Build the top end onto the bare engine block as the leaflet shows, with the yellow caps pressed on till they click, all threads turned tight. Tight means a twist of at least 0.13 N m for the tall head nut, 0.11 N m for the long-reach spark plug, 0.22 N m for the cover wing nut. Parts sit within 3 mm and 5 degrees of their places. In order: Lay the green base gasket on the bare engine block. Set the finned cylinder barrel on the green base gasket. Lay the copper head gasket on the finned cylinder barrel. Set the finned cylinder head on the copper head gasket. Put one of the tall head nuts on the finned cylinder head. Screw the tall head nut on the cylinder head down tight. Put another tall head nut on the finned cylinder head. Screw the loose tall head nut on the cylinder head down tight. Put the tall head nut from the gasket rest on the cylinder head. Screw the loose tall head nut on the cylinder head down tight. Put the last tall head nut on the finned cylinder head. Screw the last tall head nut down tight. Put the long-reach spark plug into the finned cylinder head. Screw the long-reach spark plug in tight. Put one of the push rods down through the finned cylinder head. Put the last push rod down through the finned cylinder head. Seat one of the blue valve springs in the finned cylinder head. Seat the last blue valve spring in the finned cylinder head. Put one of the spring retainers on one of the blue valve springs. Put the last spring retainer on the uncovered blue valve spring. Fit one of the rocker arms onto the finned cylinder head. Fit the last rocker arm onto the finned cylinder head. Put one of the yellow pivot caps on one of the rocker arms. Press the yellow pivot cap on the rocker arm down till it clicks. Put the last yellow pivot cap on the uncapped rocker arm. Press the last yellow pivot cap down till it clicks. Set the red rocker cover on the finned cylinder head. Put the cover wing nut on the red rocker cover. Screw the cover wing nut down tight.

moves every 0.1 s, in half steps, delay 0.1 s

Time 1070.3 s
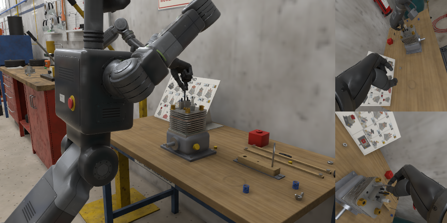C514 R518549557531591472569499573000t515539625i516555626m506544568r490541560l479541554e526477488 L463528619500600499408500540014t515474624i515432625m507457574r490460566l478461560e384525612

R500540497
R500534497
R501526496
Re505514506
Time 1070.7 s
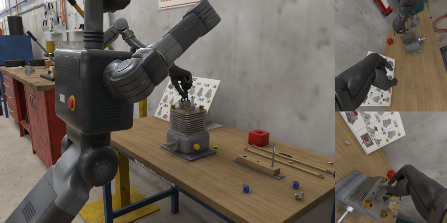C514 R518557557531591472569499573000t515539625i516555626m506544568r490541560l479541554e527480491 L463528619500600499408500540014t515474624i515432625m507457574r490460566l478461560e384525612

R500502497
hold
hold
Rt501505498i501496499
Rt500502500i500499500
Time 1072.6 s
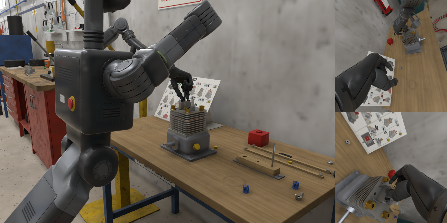C514 R518558557531591472569499573008t515530624i515562625m506544574r490540566l478540558e528482492 L463528619500600499408500539014t515474624i515432625m507457574r490460566l478461560e384525612

Rt500502501l501500501
R501496496
R501472496t500502500l501499501
R500444497l500499501
R500424497
R500424497
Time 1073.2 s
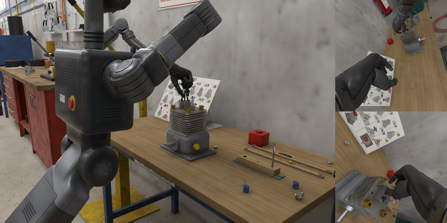C514 R518553557531591472569499573006t515532625i515562625m506544574r490540566l479539559e528480490 L463528619500600499408500540014t515474624i515432625m507457574r490460566l478461560e384525612

R500426497
R505428494500504500500t500497499i500502500
R524448475503514502500
R548474453506526502500t500497500i500502500
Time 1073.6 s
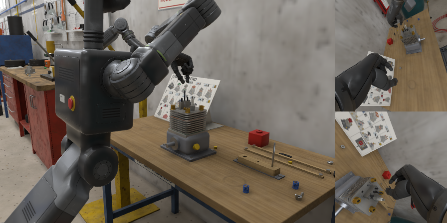C514 R518538556530591472569499572006t515532625i515562625m506544574r490540566l478539560e526474485 L463528619500600499408500540014t515474624i515432625m507457574r490460566l478461560e384525612

R569506434508536503500
R578526426508542503500
R579538424508544503500
R578542426507544500500e534514455
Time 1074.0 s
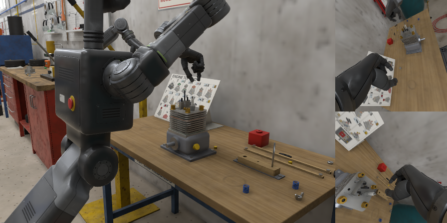C514 R530537545522593470584498555010t515529624i515564625m506544574r490540566l478539560e533474476 L463528619500600499408500540014t515474624i515432625m507457574r490460566l478461560e384525612

R576540425507544500500e532514454
R576540425509544502500e532518451
R576540425509544502500
R578542423508544499500
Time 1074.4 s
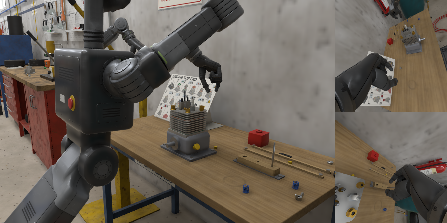C514 R545546530511595471597497526010t515529624i515564625m506544574r490540566l478539560e540477465 L463528619500600499408500539014t515474624i515432625m507457574r490460566l478461560e384524612

R576538425507542498500
R578540423507544498500
R576540425508544496500
R575540424508544496500
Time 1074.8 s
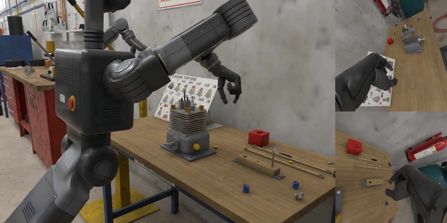C514 R561555515503597474600496495010t515529624i515564625m506544574r490540566l478539560e546484455 L463528619500600499408500540014t515474624i515432625m507457574r490460566l478461560e384525612

R575540424508542496500
R576540422508542496500e515528456
R575542424506542495500
R576542425508542493500
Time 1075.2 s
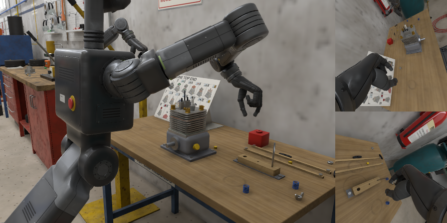C514 R576564500498598479594495465010t515529624i515564625m506544574r490540566l478539560e550490445 L463528619500600499408500540014t515474624i515432625m507457574r490460566l478461560e384525612

R566546432505538494500
R555544444505532494500e515548476
R535544464502520497500e514544485
R516540482501510498500e510536493
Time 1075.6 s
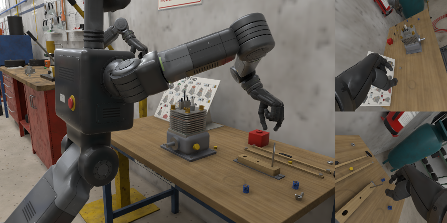C514 R590573487497599484580493441010t515529624i515564625m506544574r490540566l478539560e553498439 L463528619500600499408500539014t515474624i515432625m507457574r490460566l478461560e384524612

R502522494e504514501
hold
R498498499
hold
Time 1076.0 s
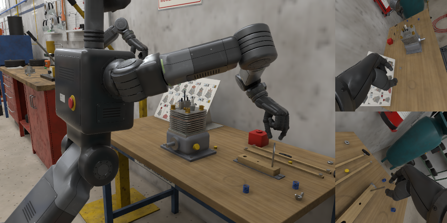C514 R592579485497599485578493437010t515529624i515564625m506544574r490540566l478539560e554502438 L463528619500600499408500540014t515474624i515432625m507457574r490460566l478461560e383524612

hold
hold
hold
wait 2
R499514502
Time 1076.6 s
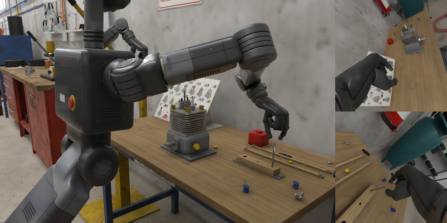C514 R592579485497599484578493438010t515529624i515564625m506544574r490540566l478539560e555502438 L463528619500600499408500539014t515474624i515432625m507457574r490460566l478461560e383524612

R498532503e506524505
R498538503e509534504
R500530500e505530496
R501514498
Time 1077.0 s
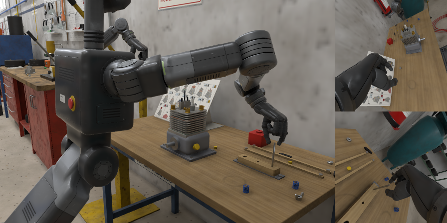C514 R592585486497599484578493438010t515529624i515564625m506544574r490540566l478539560e556508439 L463528619500600499408500540014t515474624i515432625m507457574r490460566l478461560e384525612

hold
R498498499501498498500
Rt500504500i500499500
Rt500506500i500496500
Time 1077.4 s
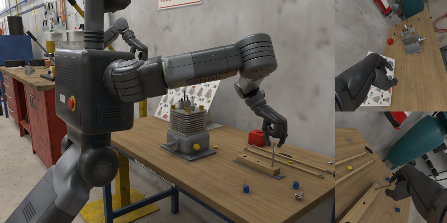C514 R592586486497599485578492438010t515529625i515564625m506544574r490540566l478539560e556508439 L463528619500600499408500540014t515474624i515432625m507457574r490460566l478461560e384525612

Rt500506500
Rt500505500i500496500
Rt500505500i500496500
Rt500505500i501496500
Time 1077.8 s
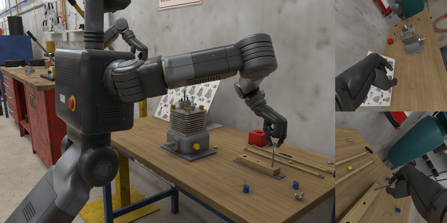C514 R592586486497599485578492438001t515536625i516559625m506544574r490540566l478539560e556508439 L463528619500600499408500539014t515474624i515432625m507457574r490460566l478461560e384525612

Rt500505500i501496500
Rt500505500i501496500
Rt500504499i500497499m500500499
Rt501507497i501493497m500500497r500500497l501500497
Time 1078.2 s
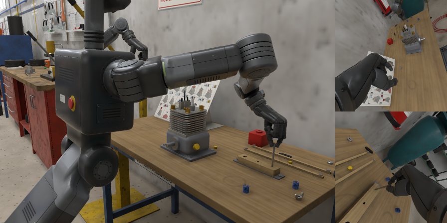C514 R592586486498599485578492438000t515539625i516557626m506544574r490540566l478539560e556508439 L463528619500600499408500539014t515474624i515432625m507457574r490460566l478461560e384525612

hold
Rt501509497i501491497m500500497r500500497
Ri501492498m500500497r500500497l500500498
Rm500500497l500500498
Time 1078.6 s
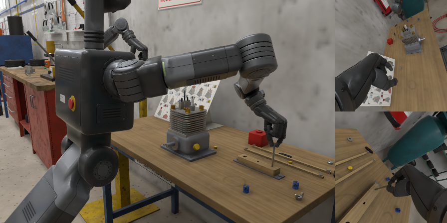C514 R592586486497599485578492438000t515540624i516556625m506544571r490540563l479539557e556508439 L463528619500600499408500540014t515474624i515432625m507457574r490460566l478461560e384525612

Rm500500497r500500497l500501498
hold
R500496497m500500497r500501498l500501498
R500490497
R500482497
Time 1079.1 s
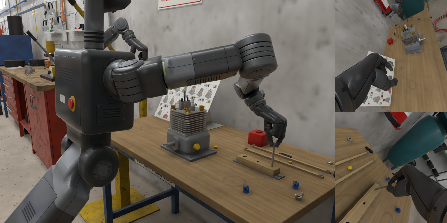C514 R592586486497599485578492438000t515540625i516556626m507544567r490540559l479540554e556508439 L463528619500600499408500539014t515474624i515432625m507457574r490460566l478461560e384525612

R498476499m500501498r500501499l500501499
R498466499
R500454497
R487436500500504500500r500501499
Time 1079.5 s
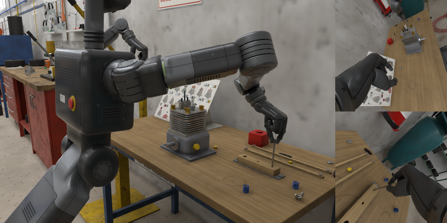C514 R592582486498599485578492438000t515540625i516556626m507545565r490541558l478541553e555506438 L463528619500600499408500540014t515474624i515432625m507457574r490460566l478461560e384525612

R465418506500510500500
R440412513500516500500
R422418517499522502500e487454518
R413422520499524502500e479436532
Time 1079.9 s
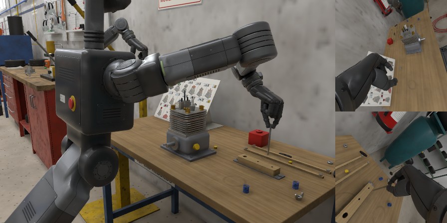C514 R586567487497599485574492434000t515540625i516556626m507545564r490542557l478541552e554500437 L463528619500600499408500540014t515474624i515432625m507457574r490460566l478461560e384525612

R412426521499526502500e468420539
R410426520499526502500e460414540
R408426519499526502500e456418539
R408426519499526502500e450420540
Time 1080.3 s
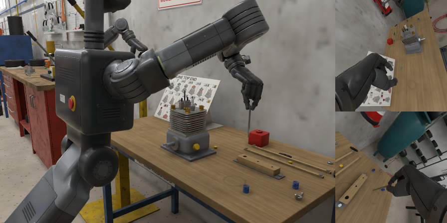C514 R568552492494599486562492422000t515540625i516556626m507545564r490542557l478541552e548485444 L463528619500600499408500540014t515474624i515432625m507457574r490460566l478461560e384525612

R409428522499528502500e448428539
R408434526499530502500e441432546
R406442535499534502500e443444552
R405454547500540500500e449460562
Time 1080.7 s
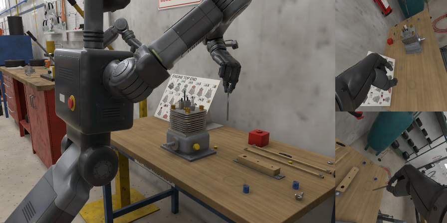C514 R547536498491599486543492410000t515540625i516556626m507545564r490542557l478541552e534468454 L463528619500600499408500540014t515474624i515432625m507457574r490460566l478461560e384525612

R407468558500544500500e458476569
R410482567500546503500e468492576
R412492574500548503500
R414498575500550503500
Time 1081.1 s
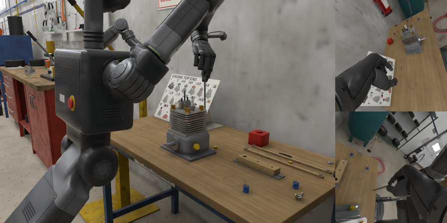C514 R531530508488599489519491402000t515540625i516556626m507545564r490542557l478541552e528464465 L463528619500600499408500540014t515474624i515432625m507457574r490460566l478461560e384524612

R414500578500550503500
R415500581500552503500e480522570
R418502583502554501500e485530566
R440502587502556501500e500544560
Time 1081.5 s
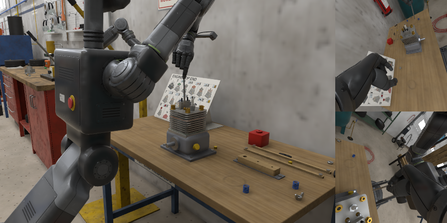C514 R513530524484598493485491402000t515540625i516556626m507545564r490542557l478541552e523467480 L463528619500600499408500540014t515474624i515432625m507457574r490460566l478461560e384524612

R469504594502562501500e518564559
R503508592500562503500e530578553
R533516582502556504500e536586545
R541526558502540501500e533578530
